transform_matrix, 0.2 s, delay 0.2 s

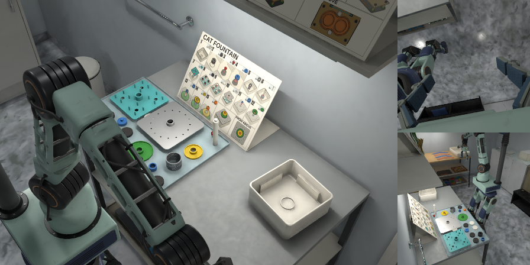R 50 -442 339, 0 0 -100, 0 -100 0, 138. Base. Camera -137 -694 1205, 46 52 -72, 74 -67 -1
matrix: 1.000 0.000 0.000 0.050 0.000 -1.000 -0.001 -0.442 0.000 0.001 -1.000 0.339; gripper: 0.138
base: 0.000 0.000 0.000

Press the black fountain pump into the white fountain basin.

matrix: 1.000 0.003 0.000 0.080 0.003 -1.000 -0.001 -0.430 0.000 0.001 -1.000 0.334; gripper: 0.099
